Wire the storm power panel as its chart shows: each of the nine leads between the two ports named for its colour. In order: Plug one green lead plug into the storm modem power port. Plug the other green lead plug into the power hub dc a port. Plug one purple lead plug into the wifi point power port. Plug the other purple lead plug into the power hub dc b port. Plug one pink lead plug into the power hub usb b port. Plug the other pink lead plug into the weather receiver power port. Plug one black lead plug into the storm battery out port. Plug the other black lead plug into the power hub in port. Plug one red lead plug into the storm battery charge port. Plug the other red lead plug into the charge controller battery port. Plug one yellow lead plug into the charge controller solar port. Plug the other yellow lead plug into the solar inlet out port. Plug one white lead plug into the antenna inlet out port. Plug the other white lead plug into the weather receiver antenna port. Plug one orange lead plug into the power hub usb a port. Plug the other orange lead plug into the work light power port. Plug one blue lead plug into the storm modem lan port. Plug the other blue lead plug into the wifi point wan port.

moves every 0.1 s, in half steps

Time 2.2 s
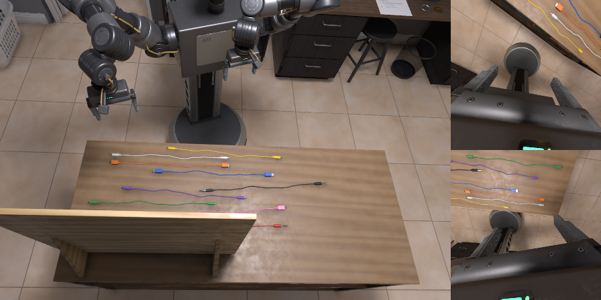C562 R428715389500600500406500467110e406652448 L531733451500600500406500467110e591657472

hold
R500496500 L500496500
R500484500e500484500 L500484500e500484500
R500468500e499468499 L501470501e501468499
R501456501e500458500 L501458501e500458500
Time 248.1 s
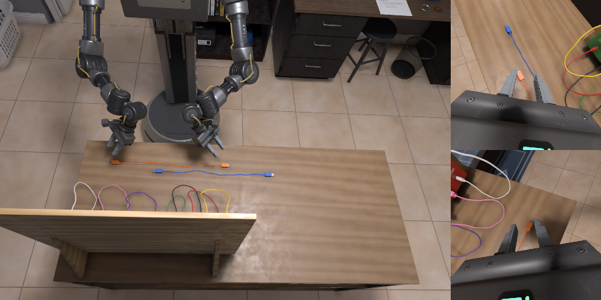C562 R402792392447578466445500584036e379752469 L516792393560570460445500416036e538751471

R492568485505546491500 L523570481505456507500
R494564489504540493500 L518564486503460506500
R495554493502530491500 L509554490502468504500
R497538497501520493500 L504538496502478504500
R497524500500512497500 L500522497500488503500
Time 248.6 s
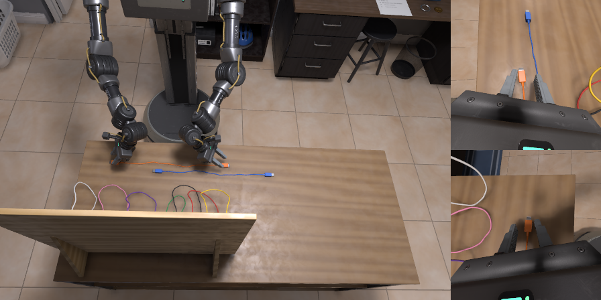C562 R400807390444582485473500596036e392746464 L520806390566573482473501404036e523747464

L497510500
L500502500499500501500
L500500500
hold
hold
hold
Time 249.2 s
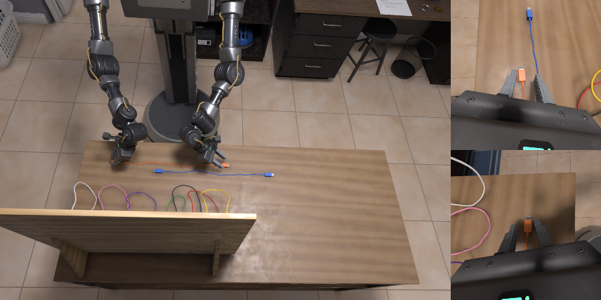C562 R400807390444582485474500597036e393746464 L520807390566573482474500403036e522746464

R500502500
hold
hold
hold
R499506499 L504508501
R499516499 L509518502
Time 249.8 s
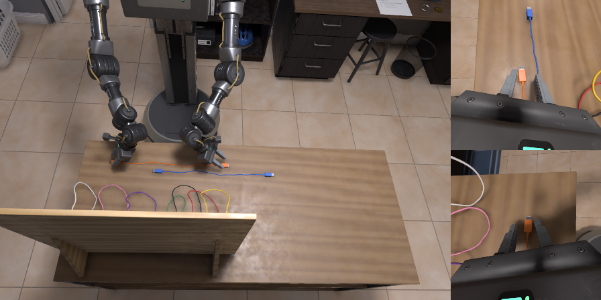C562 R400808390444582485474500597036e393746464 L521808390566573482474500403036e522747464

R499524499 L511526502
R500528500 L511528499
R499524501 L508524500
R499520501 L501518501
R500516500 L497514500
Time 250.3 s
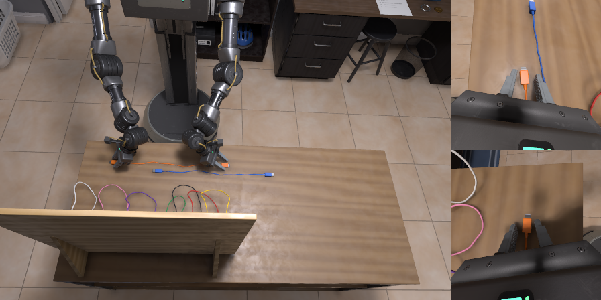C562 R400815390444582485474500597036e397745464 L523815390566573482474500403036e520747464

R500512500 L499512501
R500508500 L500508500
L500506500
hold
R500504500501502499500
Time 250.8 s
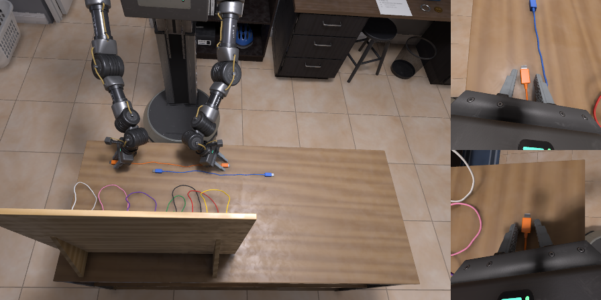C562 R400816390444582485474500597036e398744463 L523816390566573482474500403036e518747464

R500504500501502499464 L500502500500500500464
hold
hold
hold
hold
hold
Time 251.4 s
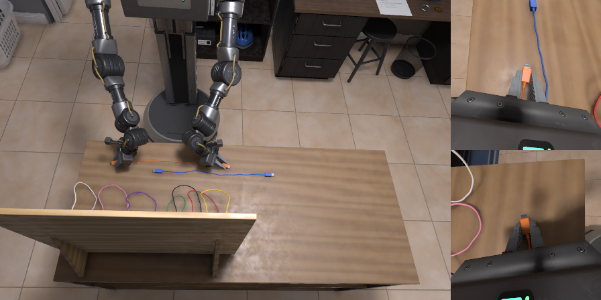C562 R400816390445582485475500597017e399744463 L522816390566573482474500403017e518747464

R500484500500498500500 L501482499
R501462499499496501500 L499458499501502501500
R501430499496492502500 L497422503499510501500
R506404503494484503500 L493394507500520500500
R509394505495474506500 L489386515499530499500
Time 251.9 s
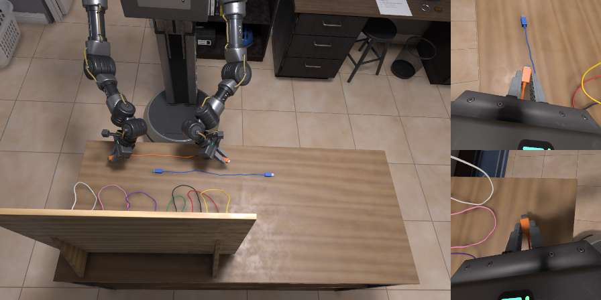C562 R401800390445581477465503594017e389748465 L521797391563574475464499407017e530749467

R512398508493464507500 L482392516497540497500
R513412506492458509500 L478408518497548497500e545520530
R513426509492456509500 L477424519498550496500e533522532
R513434512492454509500e463514517 L474436522497552494500e531522534
R516442515492454509500 L471442523494552495500e527522536
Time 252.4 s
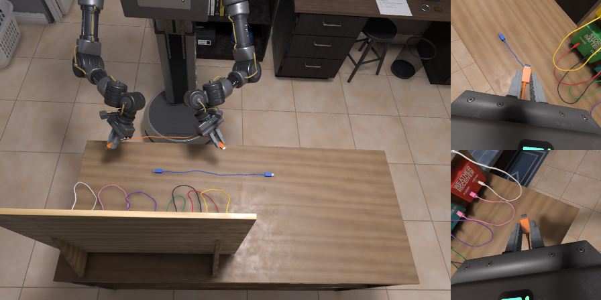C562 R405778392454574451431505572017e375752470 L515775396547571447426498433017e542754476

R516448518492454509500 L468450523493550496500
R514448521490452508500 L466452523493552496500
R512448525489450509500 L461454524493550496500
R511448529489450509500 L460452526493548496500
R510446534489450506500 L457450526490546496500
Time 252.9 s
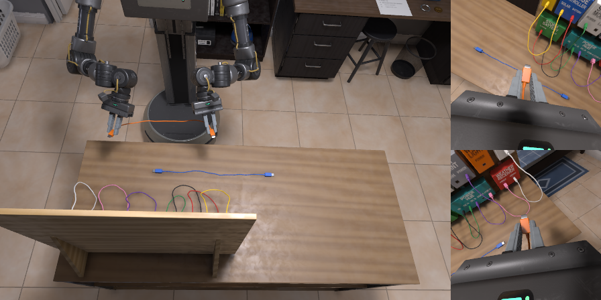C562 R409765398474566429407504537017e365756478 L506763402521566428405498470017e543762487

R510444536489452506500 L457450526488542495500
R509446538488460508500 L461452524488534495500
R506452535489468506500 L467458519490526496500
R503464527493478505500 L475468512493516499500
R501478517496488502500 L485482508496508499500
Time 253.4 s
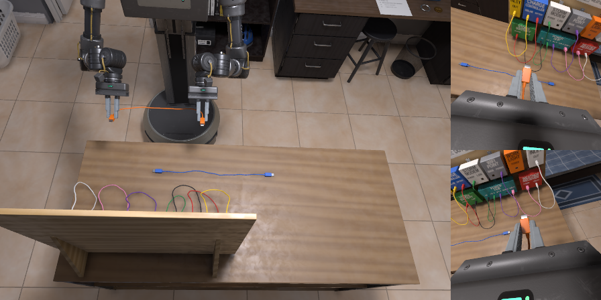C562 R410752408498559419400501503017e369768493 L496752408501558419400500498017e533769495

R500490506497494503500 L494490503
R500498500499498501500
hold
hold
hold
hold
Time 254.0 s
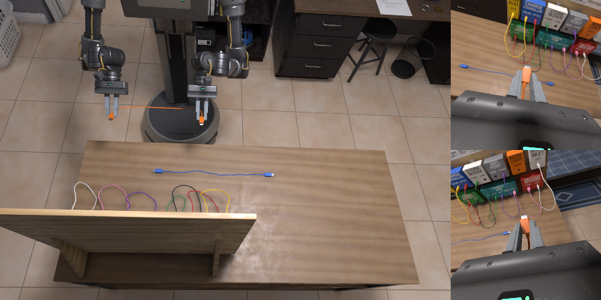C562 R410751408499557418400500500017e370769494 L495751408500558418400500500017e533769494

R501500501
hold
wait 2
R501500501 B507500500
B520500499
B534500499
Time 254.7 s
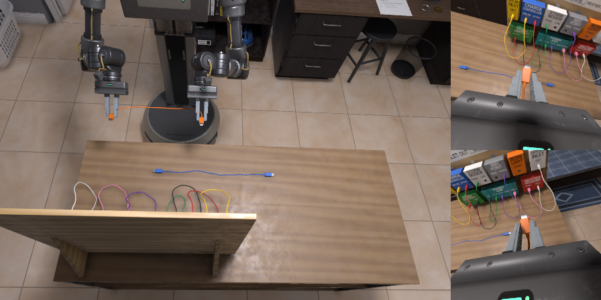C562 R410750407499557418400500501017e369768490 L495750406500557418400500500017e533769490

B545500499
B553500499
B558500499
B561500499
B558500499
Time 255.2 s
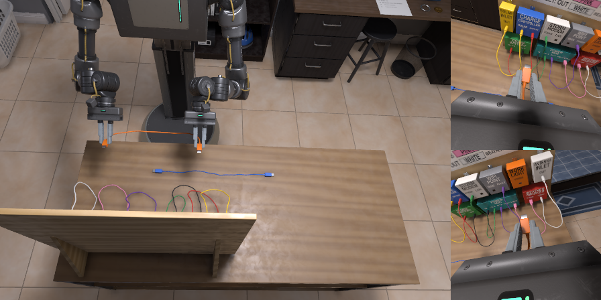C562 R409751376499557418400500501017e369768462 L494751375500558418400500500017e532769461

B553500499
B545500499
B533500499
B518500499
B506500496
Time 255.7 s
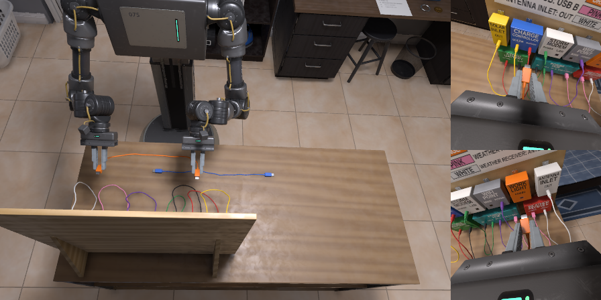C562 R409752354499558418400500501017e369769441 L494752353500558419400500501017e532770440

B501500484
B499500467
R496502499 L497500497 B499500454
R493504496 L494502495500500500500 B500500451
L496500499 B500500458
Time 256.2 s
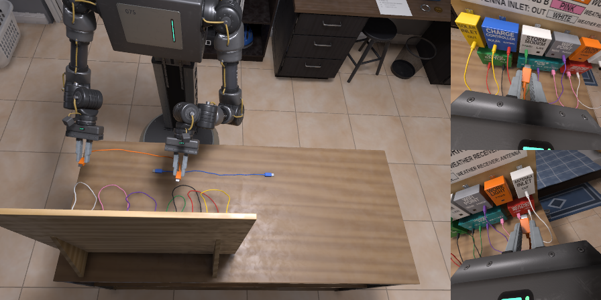C562 R390751361488557419401500514017e362769452 L474751350489558419401500513017e524769430

B500500476
R506496503 L506498503
L507500501
hold
hold
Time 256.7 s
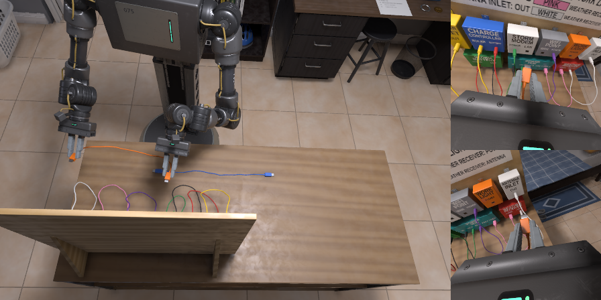C562 R385751364485557419402500518017e360769456 L469751349486557419402500518017e521770427

R499500501
hold
hold
hold
hold
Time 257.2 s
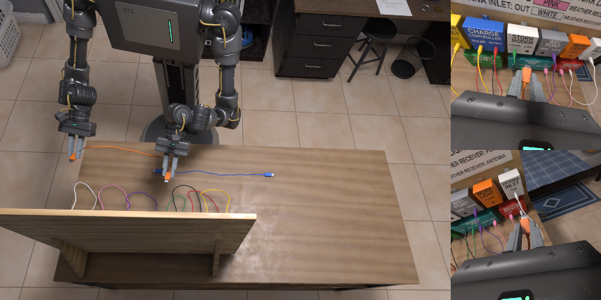C562 R385751364485557419402500518017e360769456 L469751349486557419402500517017e521769427

hold
R499504501 L490516493503502500500
R500510500 L478536483506502500500
R500518497500498500500 L463562469508502500500
R500524497 L451586458513502498500
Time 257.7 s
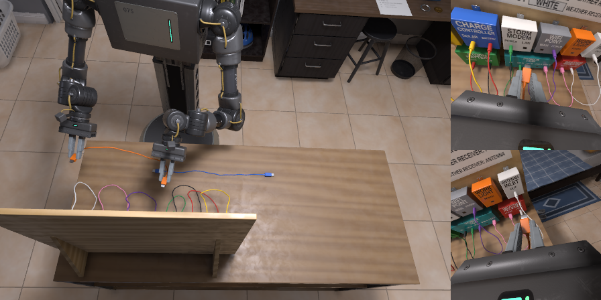C562 R385753364485557419402500518017e357768456 L464758345485560422402500518017e526765421

R501528499 L446598459515500498500
R499528499 L443604462515496498500
R499528499 L444604463515492498500
R500528500501498499500 L446600461513490498500
R501526499 L447590463508488500500
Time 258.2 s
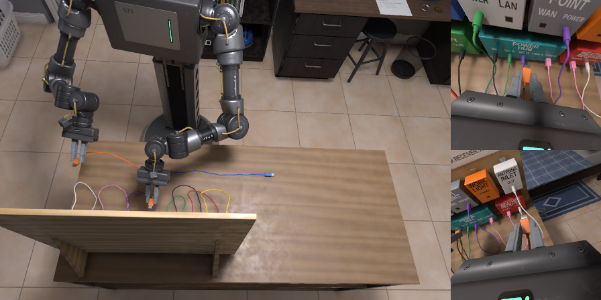C562 R385760364486557419402500517017e344761455 L450785334492570430401500512017e524752404

R503524500 L453580463507488501500
R500520500500500500500 L457566467506490500500
R501520501 L462554471503490500500
R500514500500500500500 L472538474501492501500
R500512500500502500500 L479528478500494500500
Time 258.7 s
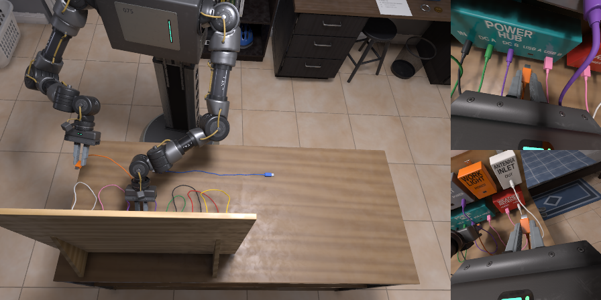C562 R385766364486557419402500517017e333751450 L440802325499573432400500502017e506748400

R500508500 L484522485
R500506500 L488514489500498500500
R501504501 L493506493
L496504496
L497502500
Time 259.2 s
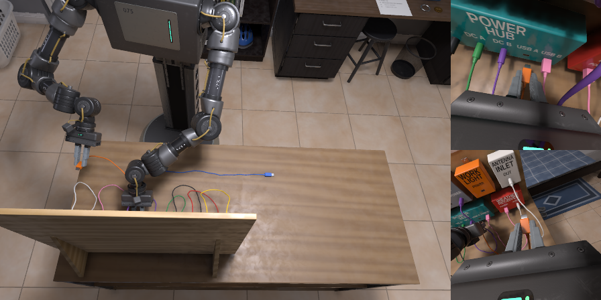C562 R385767364485557419402500518017e331748448 L437806322501573432400501500017e500747400

hold
hold
hold
L504498496
L508496488499500501500
R500500500 L511492483
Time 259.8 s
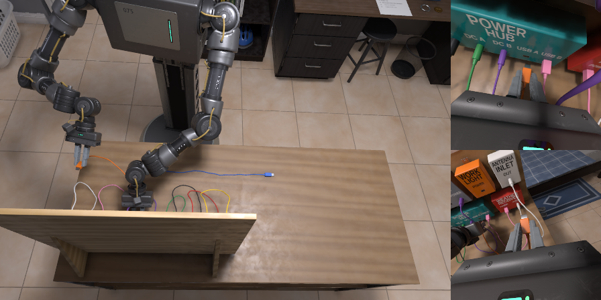C562 R385767364485557419402500518017e331748448 L438806321500573432400500500017e500746400

L511492483
L506496484
L502500486e492488490
L501498484
L501498482
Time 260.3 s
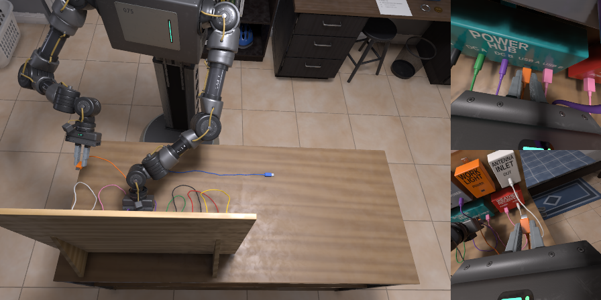C562 R385767364485557419402500518017e331748449 L439805317500573431400500500017e499744398

L500500479
L500500473
L500500473
L500500479
L500500479
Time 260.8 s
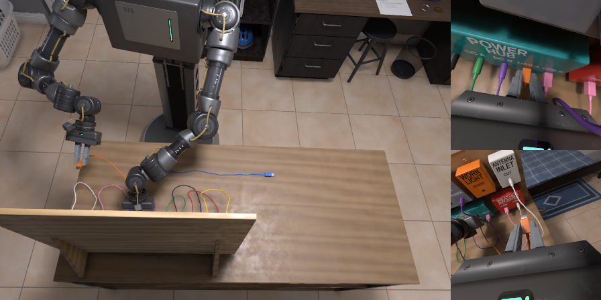C562 R385767365485557419402500518017e331748449 L439805315500574433400501500017e496742397

hold
hold
hold
L501500487
L500500497
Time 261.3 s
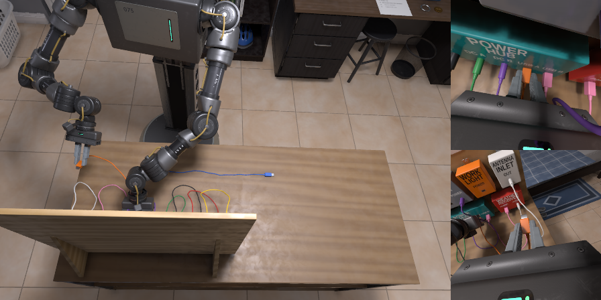C562 R385767364485557419402500518017e331748449 L439805315500574433400501500017e497743397

L500500503
L500500506
hold
hold
hold
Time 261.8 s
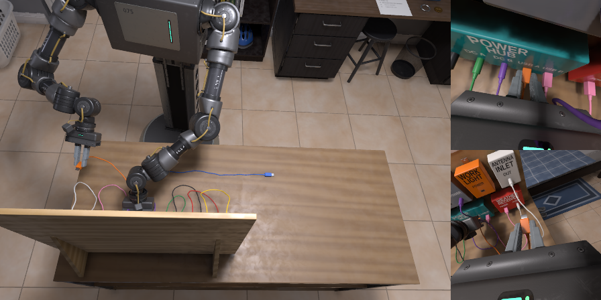C562 R385767364485557420402500518017e331748448 L439805315500573431400500500017e498743398

hold
L500500506500500500514
hold
hold
hold
